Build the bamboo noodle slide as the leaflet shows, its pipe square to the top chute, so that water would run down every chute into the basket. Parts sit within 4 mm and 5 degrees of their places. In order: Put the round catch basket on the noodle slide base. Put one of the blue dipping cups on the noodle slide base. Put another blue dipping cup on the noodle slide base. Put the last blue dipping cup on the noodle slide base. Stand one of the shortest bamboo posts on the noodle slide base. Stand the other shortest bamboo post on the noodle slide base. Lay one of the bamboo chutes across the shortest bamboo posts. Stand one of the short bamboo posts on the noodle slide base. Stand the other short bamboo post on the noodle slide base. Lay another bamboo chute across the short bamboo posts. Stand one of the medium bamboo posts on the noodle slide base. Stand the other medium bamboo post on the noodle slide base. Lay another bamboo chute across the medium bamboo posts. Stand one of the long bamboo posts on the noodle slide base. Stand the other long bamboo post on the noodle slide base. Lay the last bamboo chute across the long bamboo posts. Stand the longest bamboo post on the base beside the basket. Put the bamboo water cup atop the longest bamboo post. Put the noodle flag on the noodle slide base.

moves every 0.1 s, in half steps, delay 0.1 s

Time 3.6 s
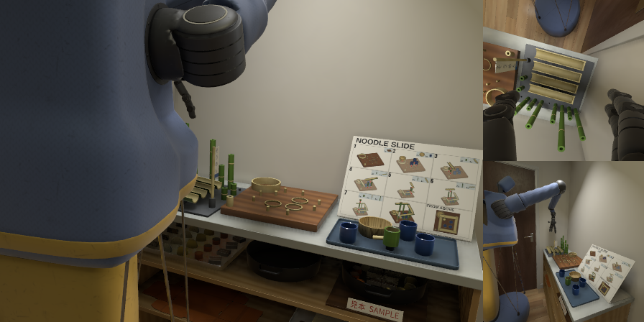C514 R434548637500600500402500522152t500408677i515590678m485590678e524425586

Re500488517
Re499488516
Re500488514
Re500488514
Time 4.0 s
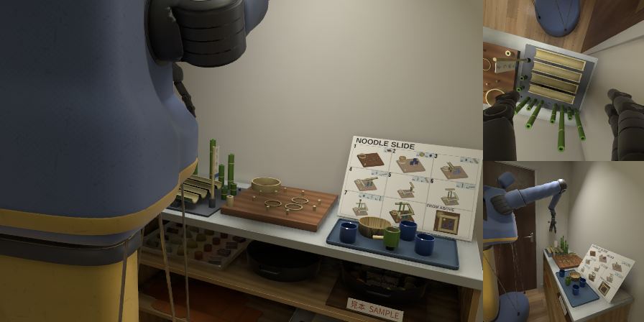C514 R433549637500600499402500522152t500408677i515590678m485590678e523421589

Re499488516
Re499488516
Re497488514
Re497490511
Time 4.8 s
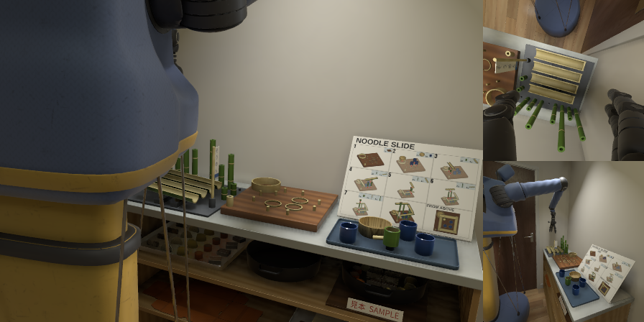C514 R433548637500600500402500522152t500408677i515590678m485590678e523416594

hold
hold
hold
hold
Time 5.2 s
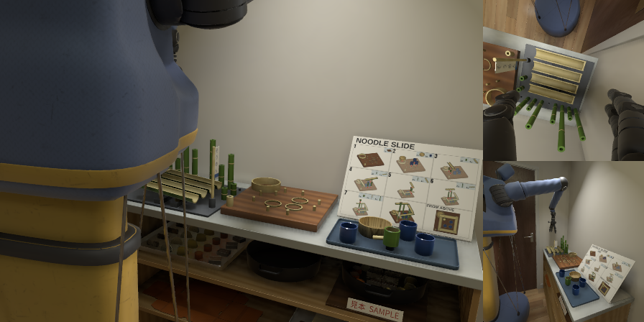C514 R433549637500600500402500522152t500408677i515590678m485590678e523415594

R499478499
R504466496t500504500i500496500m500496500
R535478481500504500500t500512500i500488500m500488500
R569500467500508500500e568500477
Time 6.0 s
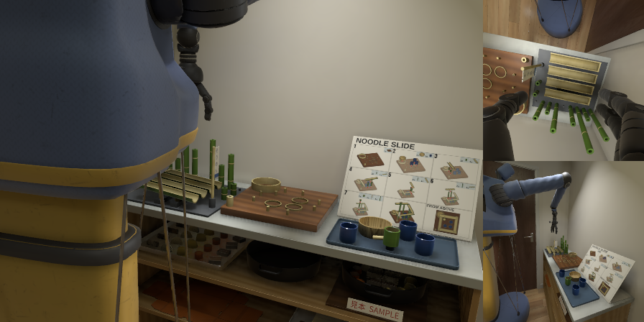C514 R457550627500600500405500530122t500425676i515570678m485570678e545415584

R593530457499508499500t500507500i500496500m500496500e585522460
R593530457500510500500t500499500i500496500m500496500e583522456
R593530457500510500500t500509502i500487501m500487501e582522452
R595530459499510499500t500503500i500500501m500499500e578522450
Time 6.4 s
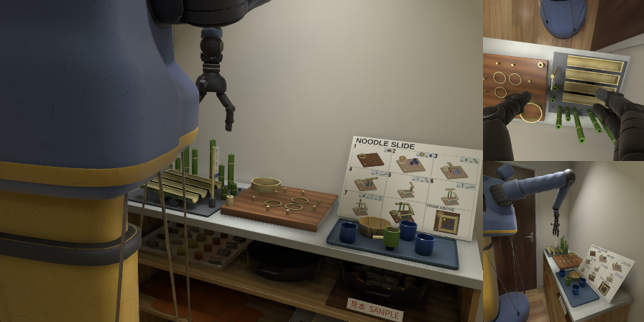C514 R478557619499600500407499537111t500430677i515563678m485563678e564419574

R595528459499510499500t500510500i500495500m500495500
R595530459500510497500t500499499i500506500m500506500
R593530457501510499500i500504499e576526437
R593530457500510500500m500505500e572524433
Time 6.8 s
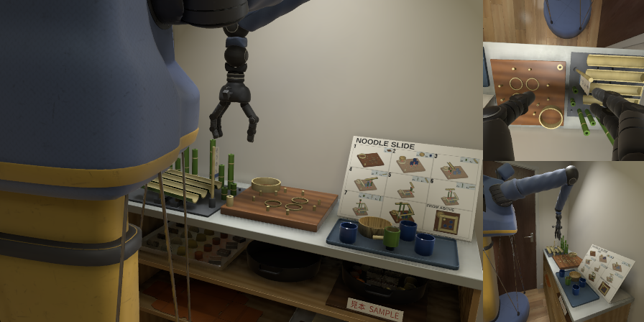C514 R499564610500600500410500544107t500434677i515564679m485564679e580424562

R595528459499508499500e572526430
R596530457499510499500e570530426
R596530457500510500500e570532421
R595530459501510499500e566532419
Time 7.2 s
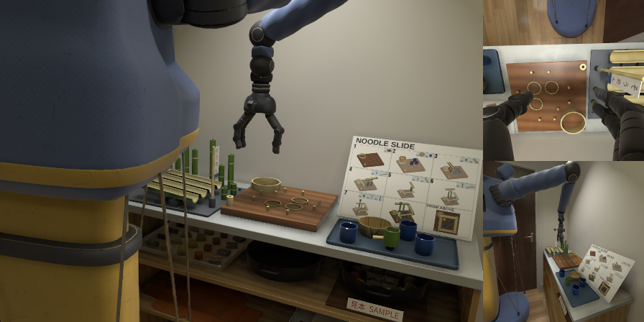C514 R520571601499600500413499550110t500433677i515566678m485566678e596430545

R596530457500510497500e559532421
R593530457499510499500e553532421
R590528460499508499500e556544412
R590528460501508499500e560574399
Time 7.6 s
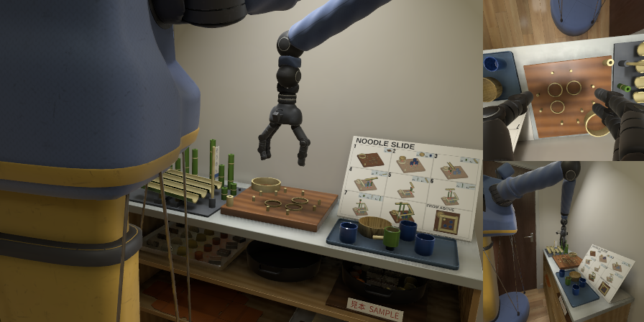C514 R541578592499600499417500556110t500433677i515566678m485566678e608437527

R592530459501510499500e562596387
R595528459500510497500e550586392
R596530457499510499500e535556405
R593530460501510499500e528542407
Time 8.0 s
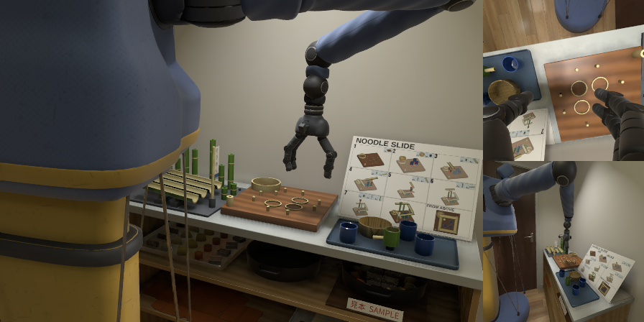C514 R562585584499600499421500562110t500433677i515566678m485566678e619453504

R592530459501510499500e524550405
R595528459500510497500e519538412
R597530456500510497500
R597530459501510499500
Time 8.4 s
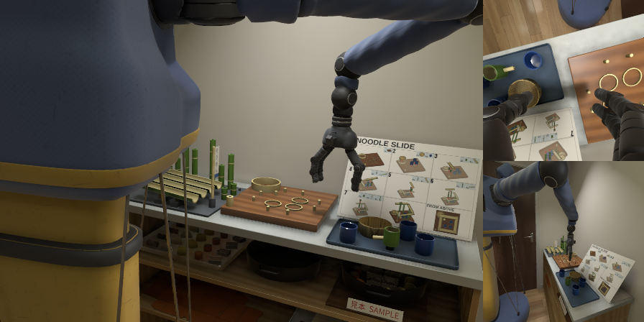C514 R583592575500600500426500567110t500433677i515566678m485566678e623460485

R595532459501510499500
R590530460501510499500
R580538464501508499500
R566546470499506499500
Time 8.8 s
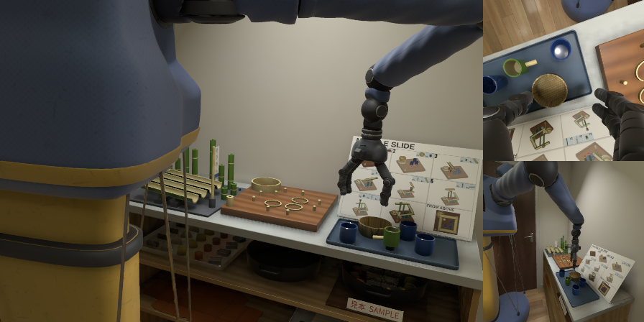C514 R603600567499600500431499572110t500433677i515566678m485566678e624465472

R538546481499504499500
R511540494
R499526499
R497514497
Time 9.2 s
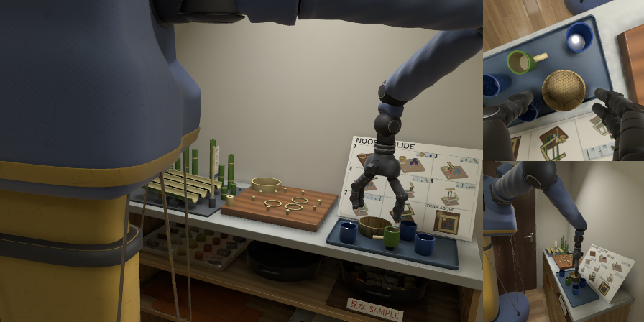C514 R608610565499600499432500573110t500433677i515566678m485566678e624467473

R497506497
R497504497501500499500
hold
hold
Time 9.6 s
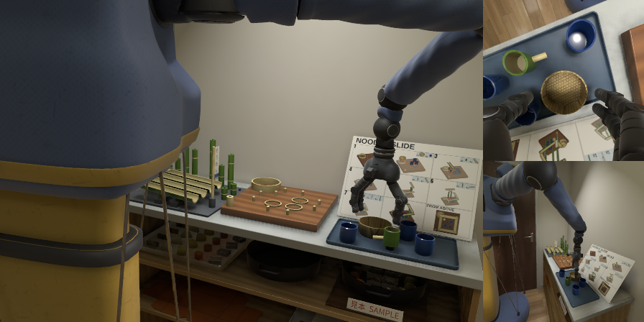C514 R608611564500600500432500573110t500433677i515566678m485566678e624467473

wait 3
R496494499
R493494499
hold
hold
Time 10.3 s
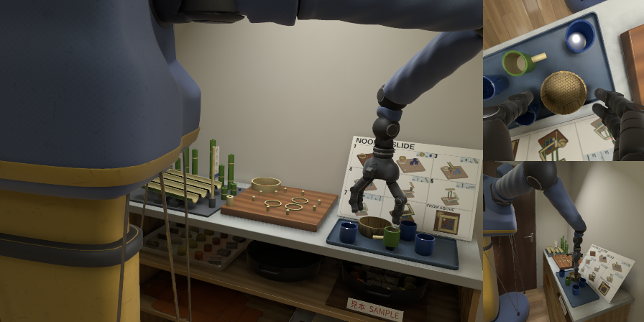C514 R608611564500600500432500573110t500433677i515566678m485566678e624467473

hold
R499506499
R499516499
R499524499
R499526499
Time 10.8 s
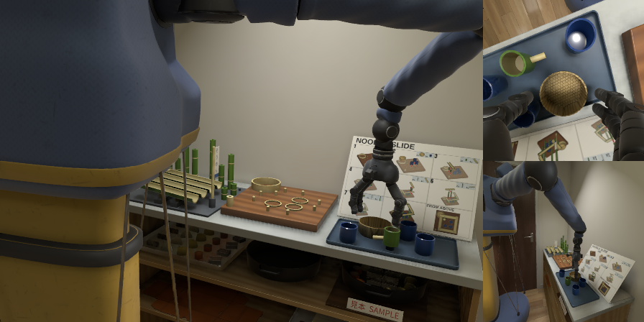C514 R608614564500600500432500573110t500433677i515566678m485566678e624468475

R497520500
R497514497
hold
hold
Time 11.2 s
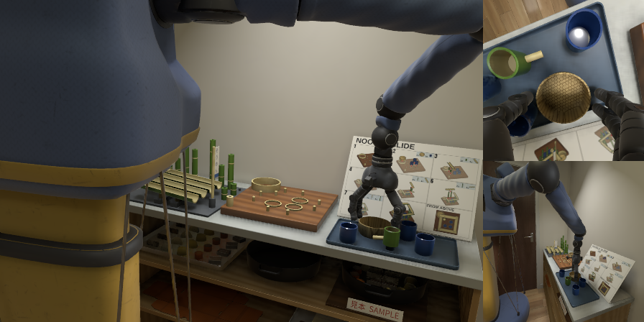C514 R608618564500600499432500573110t500433677i515566678m485566678e624469476

hold
Rt500508500i500495500m500496500
hold
Rt500506500i500495500m500496500
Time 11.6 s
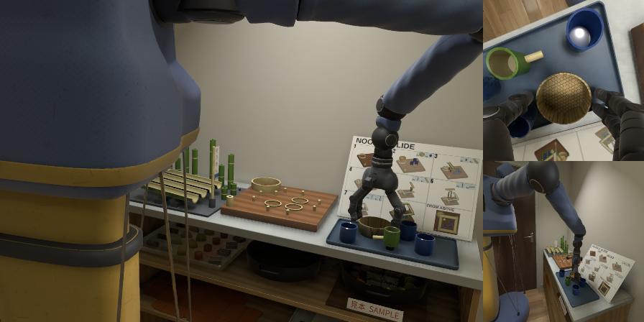C514 R608618564500600500432500573104t500437677i515564678m485564678e624469476

Rt500501500i500495500m500496500
Rt500499500i500494500m500496500
Rt500500499i500495500m500496500
Rt500502500i500495500m500496500
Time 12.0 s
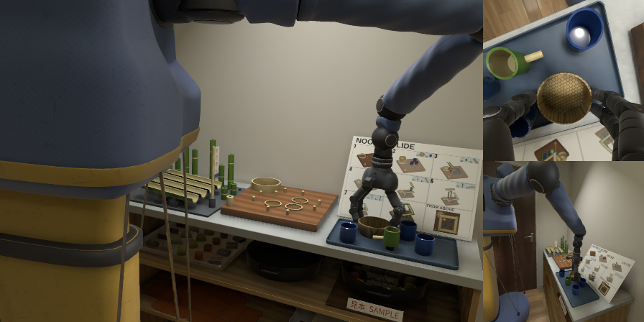C514 R608618564500600500432500573096t500439677i515557678m485560678e624469476

Rt500499500i500499500m500495500
Rm500495500
Rt500501500i500499500m500500499
Rt500507500i500495500m500498500
Rt500512500i500492500m500495500
Rt500514500i500490500m500491500
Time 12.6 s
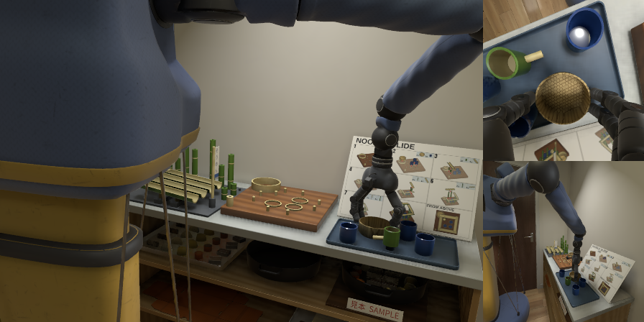C514 R608618564500600500432500573093t500440677i515556678m485557678e624469476

Ri500490500
R497492500t500513500i500488500m500489500
R497482500
R499476499
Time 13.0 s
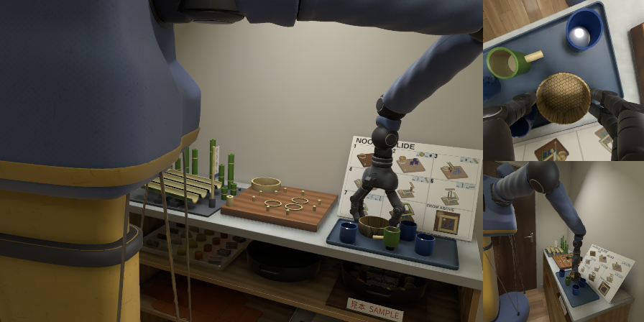C514 R608617565500600500432500573092t500441677i515555678m485556678e624469476

R497472497
R496478499
R497488500
hold
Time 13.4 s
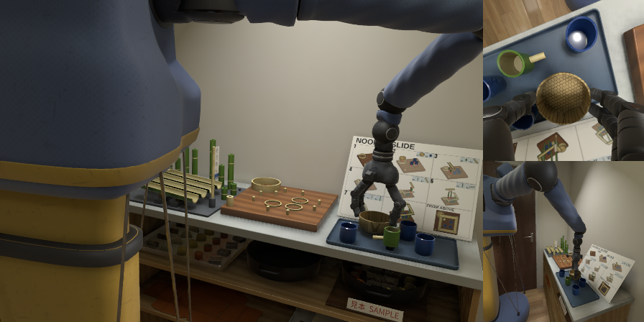C514 R608613564500600500432500573092t500441677i515555678m485556678e624468474

hold
hold
R494478500
R489460506
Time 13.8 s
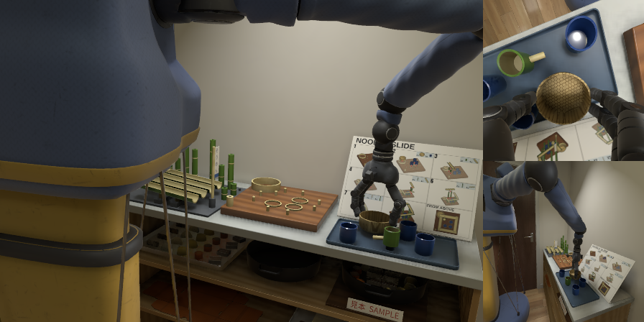C514 R608612565500600500432500573092t500441677i515555678m485556678e624468473

R470450527
R449450551
R432462571
R424478580e491490598
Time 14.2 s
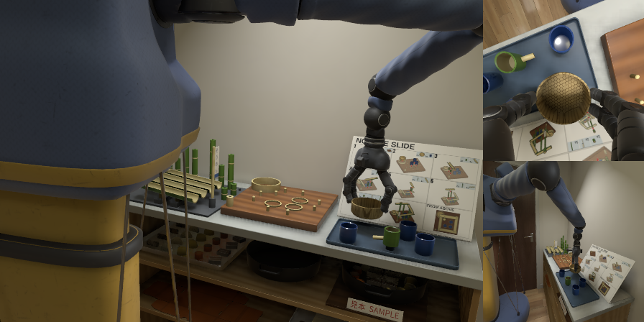C514 R599603574500600500432500573092t500441677i515555678m485556678e623466481

R420486584e485490606
R420486584e481494605
R420488581e476498601
R421488580
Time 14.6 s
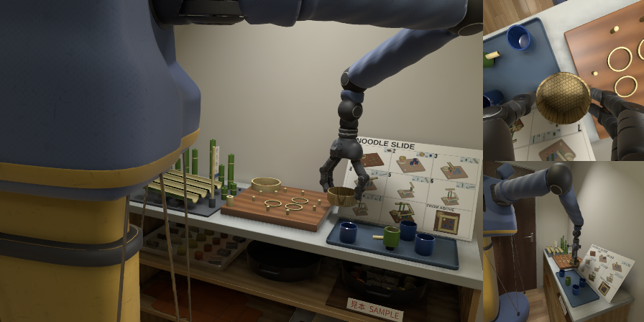C514 R582601592500600500432501573092t500441677i515555678m485556678e619464504

R420490581
R421490582
R421490582e461500599
R423488581e458498596
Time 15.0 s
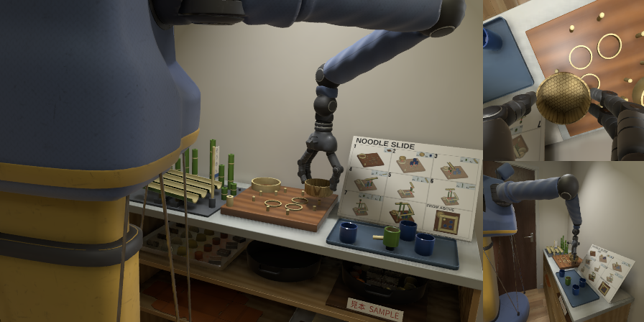C514 R566600610500600499432501573092t500441677i515555678m485556678e612465526

R421486582e454504592
R421488580e451506589
R418488582e445504592
R421490582e441502591
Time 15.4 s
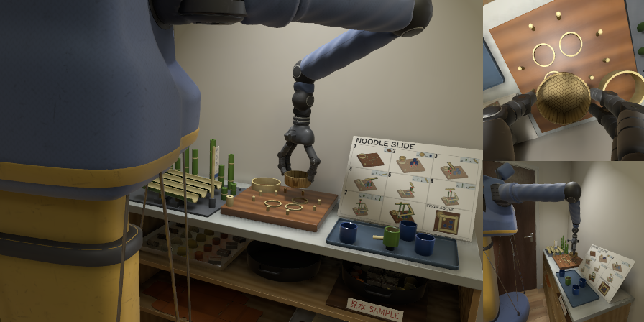C514 R549598628500600499432501573092t500441677i515555678m485556678e601464546

R423490581
R420488581
R423490578
R430492571
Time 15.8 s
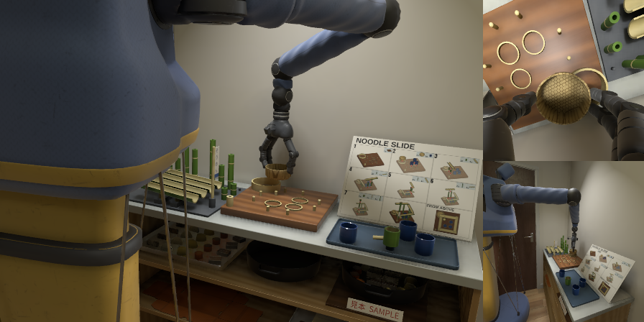C514 R532596646500600499432501573092t500441677i515555678m485556678e587465564

R451504550e451510553
R473516527
R490518507
R499512499
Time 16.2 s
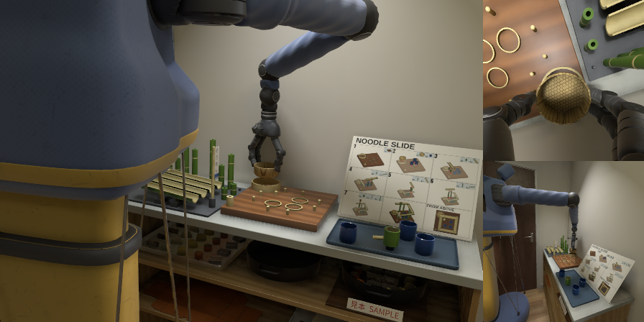C514 R526599654500600499432501573092t500441677i515555678m485556678e579467571

R500508497
R497506497
hold
hold
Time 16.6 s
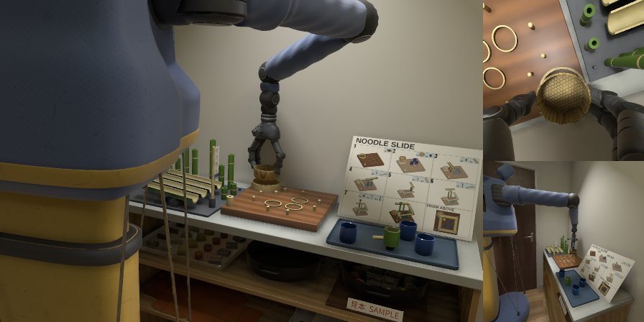C514 R526601653500600500432500573092t500441677i515555678m485556678e579469571

hold
R499496499
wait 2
R500502497
R501508496497500500500
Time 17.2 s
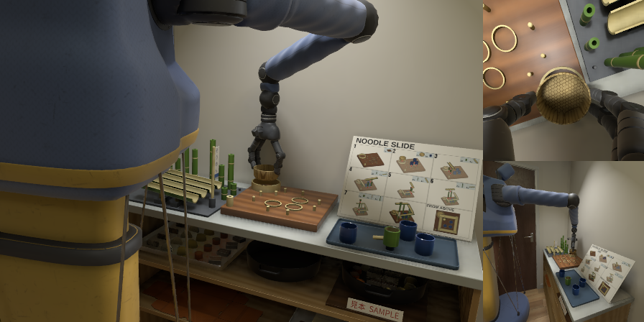C514 R526601654500600500432500573092t500441677i515555678m485556678e579469571

R501510496
R499508499
R499506499
R499506499
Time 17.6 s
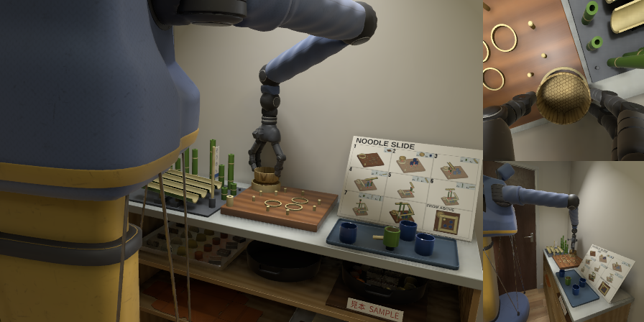C514 R526604653500600498432501573092t500441677i515555678m485556678e579470571

R499510499
R497514497
R496518499
R496518499
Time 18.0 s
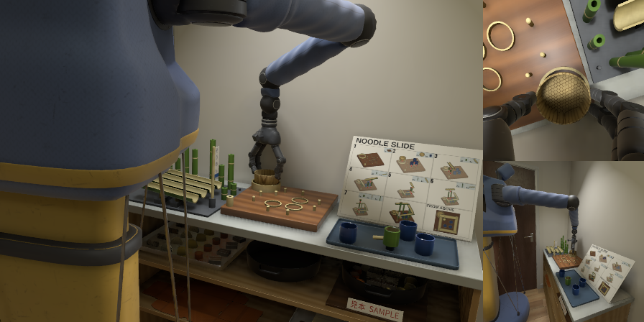C514 R526607653500600498432501573092t500441677i515555678m485556678e578473572

R499518499
R499516499
R499508499
hold
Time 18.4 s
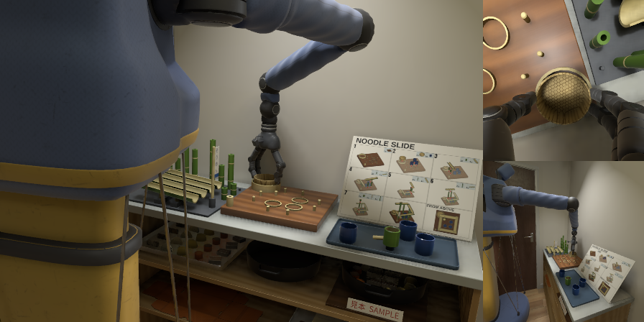C514 R526611653500600498432501573092t500441677i515555678m485556678e578475572

hold
Rt500510500i500492500m500492500
Rt500503500i500497500m500497500
Rt500499500i500501500m500501500
Rt500498500i500502500m500502500
Rt500497500i500503500m500504500
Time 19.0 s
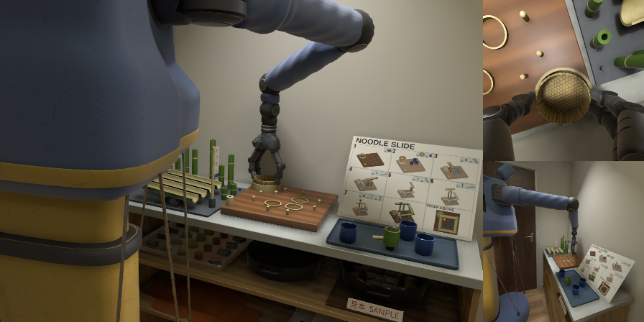C514 R526611653500600498432501573095t500439677i515556678m485557678e578475572

Rt500496500i500504500m500504500
Rt500494500i500508500m500507500
Rt500496500
Rt500498500
